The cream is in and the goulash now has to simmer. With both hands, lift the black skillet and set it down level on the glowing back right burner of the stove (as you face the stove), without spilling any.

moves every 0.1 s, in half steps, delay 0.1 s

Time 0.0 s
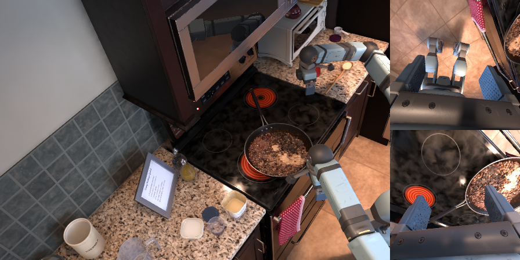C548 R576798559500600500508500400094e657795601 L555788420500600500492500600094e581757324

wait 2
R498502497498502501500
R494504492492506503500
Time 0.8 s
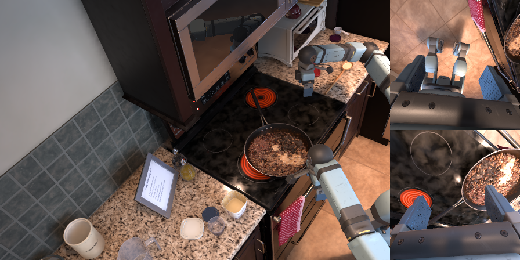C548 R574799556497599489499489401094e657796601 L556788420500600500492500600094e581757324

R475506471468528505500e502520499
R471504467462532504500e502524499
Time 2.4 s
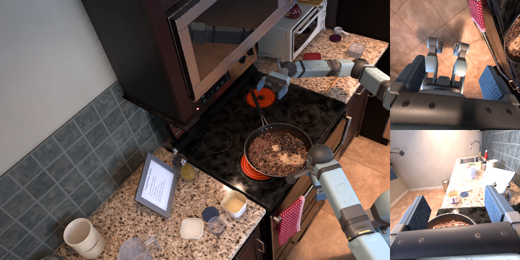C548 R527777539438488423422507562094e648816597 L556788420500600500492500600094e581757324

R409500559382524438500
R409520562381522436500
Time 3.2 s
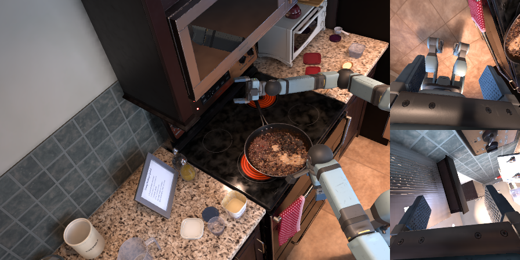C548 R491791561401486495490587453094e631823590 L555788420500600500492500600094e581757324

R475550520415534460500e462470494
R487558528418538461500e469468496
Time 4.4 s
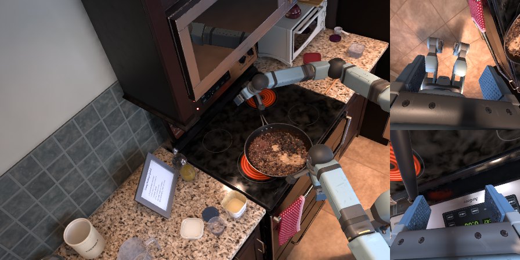C548 R504823581459584536422488438094e618804589 L556788420500600500492500600094e581757324

R543508506481538479500e498482501
R539504505484534482500e498484501
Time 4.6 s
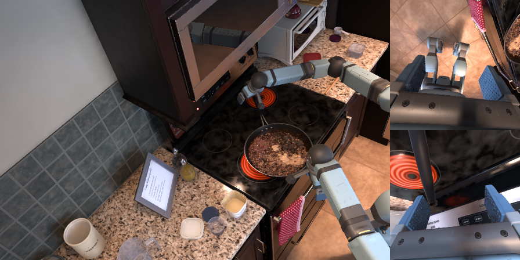C548 R509824582472589535412490453094e618801590 L555788420500600500492500600094e581757324

R534500504488530484500e501486502
R527498502492524486500e497488500
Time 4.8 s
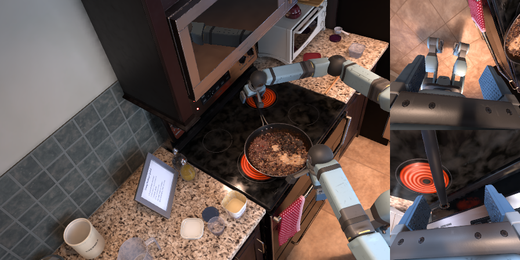C548 R514825582482593532407494465094e618800590 L556788420500600500492500600094e581757324

R521498501494518489500e497490500
R516498500497512492500
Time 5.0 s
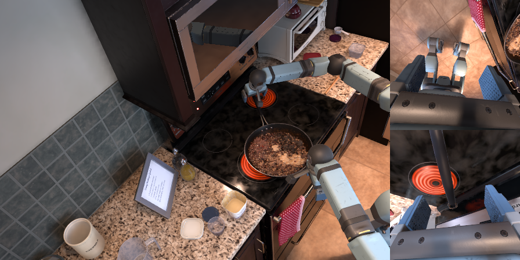C548 R516825582489594531404498473094e618798590 L556788420500600500492500600094e581757324

R510500500496506495500
hold
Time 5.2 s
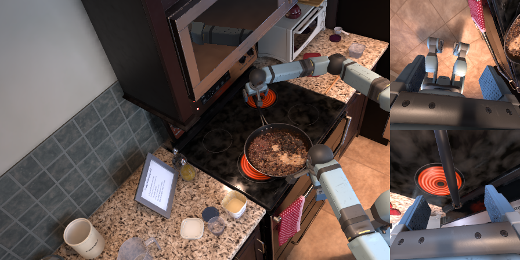C548 R518824582492595530403500477094e618797590 L556788420500600500492500600094e581757324

hold
R498522507500500500460
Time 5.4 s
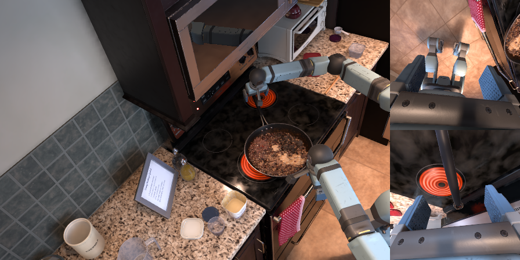C548 R518824582493595529403500477094e618797590 L556788420500600500492500600094e581757324

R498544514500500500460
R498552517500500500460
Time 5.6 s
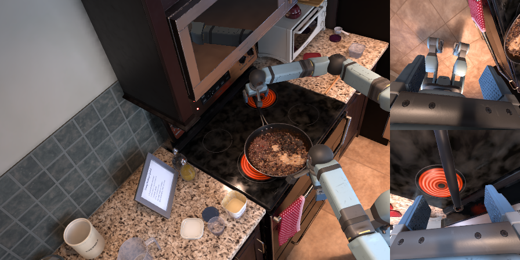C548 R518828583493595529403500477089e618798590 L556788419500600500492500600094e581757324

R497548515500500500467
R496538511
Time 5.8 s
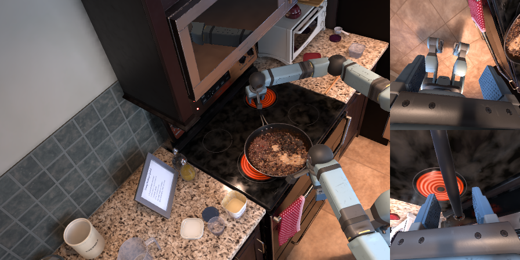C548 R518834585493595529403500477054e619799590 L555788420500600500492500600094e581757324

R497528510
R499516506
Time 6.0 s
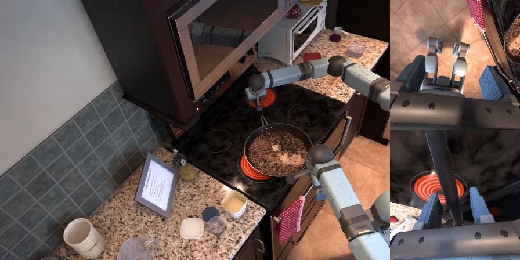C548 R517837586493595529403500477045e619801590 L555788420500600500492500600094e581757324

hold
hold
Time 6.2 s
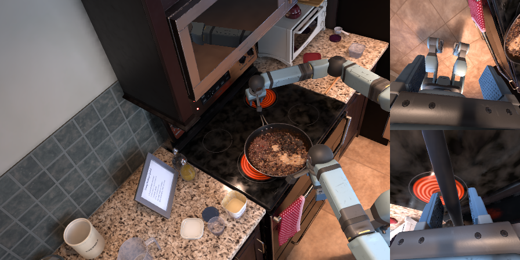C548 R517839587493595529403500477045e619801590 L555788420500600500492500600094e581757324

R500500500500500500460
R500500500500500500460
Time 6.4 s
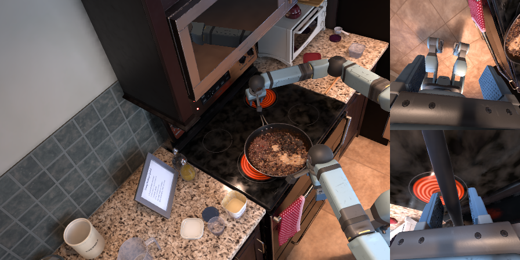C548 R517839587493595529403500477035e619801590 L556788420500600500492500600094e581757324

R500500500500500500476
hold
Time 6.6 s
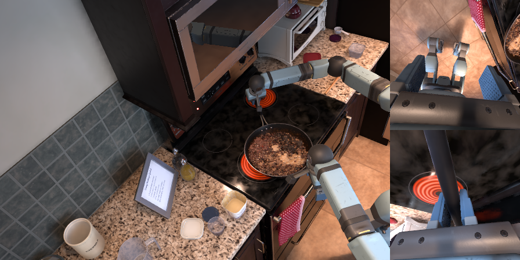C548 R517839587493595529403500477019e619801590 L556788420500600500492500600094e581757324

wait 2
R486500496501496502500 L489506493510500503497
R473500491501490502500 L476512486521500504489
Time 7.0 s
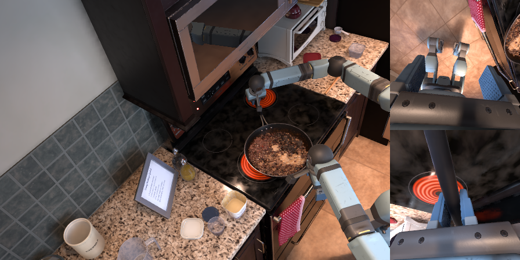C548 R517839587493595529403500477019e619801590 L556788420500600500492500600094e581757324

R450500481500482500500 L458524472537500504500
R428500473500474500500 L442534462549500507493
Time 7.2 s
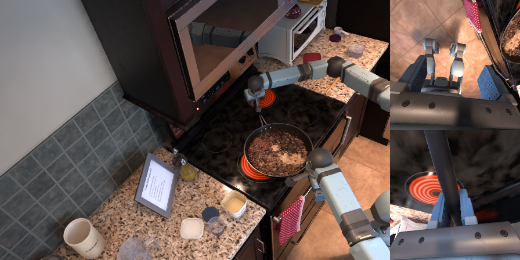C548 R515839586492595529404500473019e617802589 L553789418498600508492492599083e581760320

R408498458500464500500e428502455 L431544455556498509500
R395498445500456500500e416500442 L429550452557498508492
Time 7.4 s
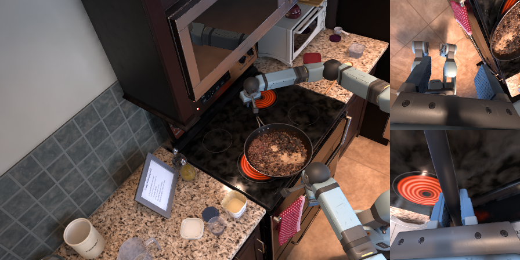C548 R507839584489595528407500464019e611803585 L547792414496597526493474596076e583769310

R394498434500452500500e414502433 L427554450556500509500
R399498424501452502500e419502429 L429556452556500509493
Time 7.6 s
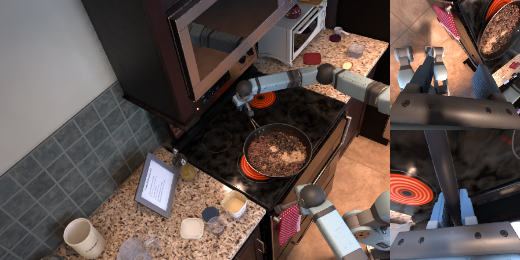C548 R496839578485595526413500450019e601803579 L539798409493588546493453588068e586781301

R406496414501450502500e427498427 L434560455556498509500
R414496407500450500500e430492425 L438562457556498509492
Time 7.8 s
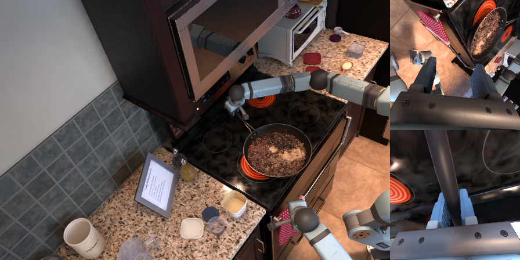C548 R484839570481595523423500436019e592803571 L531804404490576564495435576061e590793294

R423496400500450500500 L443558461556500509500
R432496395500450500500 L453552466553498509497
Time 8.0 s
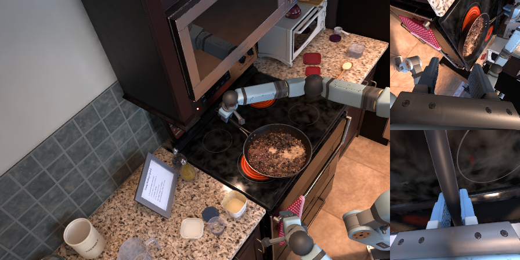C548 R475839560477595520436500423019e585802563 L524811399487560579497420560053e595806290

R442496388500450500500 L466540476541498506500
R451496383500450500500 L480524485527498505500
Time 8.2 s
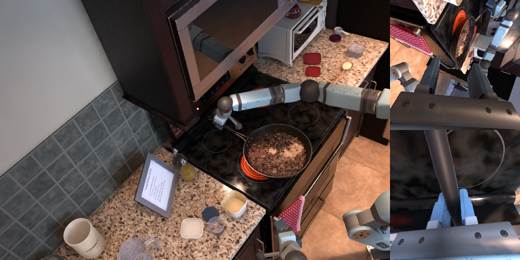C548 R467839549474595515450500413019e578802554 L518817395485542589500410543050e599818289

R464496380501450502500 L493510495512500503500
R474496377501450502500 L500502500
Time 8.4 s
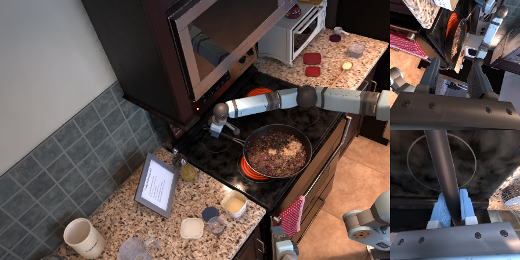C548 R461839536472595510466500406019e573802546 L516820393484532593501405533050e601825290

R485496374500448500500e476494450
R496496376502448499500
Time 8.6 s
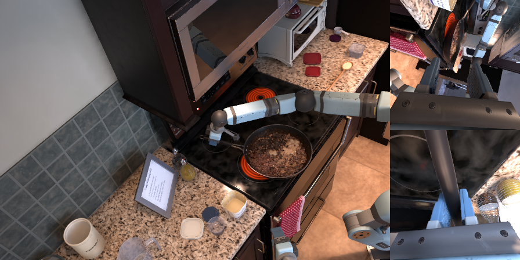C548 R458839523470595505483500402019e570803539 L515821393484531594502405531050e602826291

R509496376502450499500
R518496374500448500500
